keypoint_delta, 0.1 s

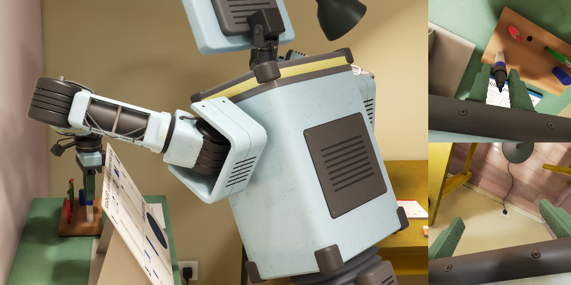R 163 587 2184, 1 100 0, -66 0 -75, 110. L -309 652 1689, 0 100 1, -36 -1 93, 26. Base. Camera 762, 1 29 96, 100 -3 0

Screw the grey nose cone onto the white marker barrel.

R500500500 L500500501505500471496500525 B500500500
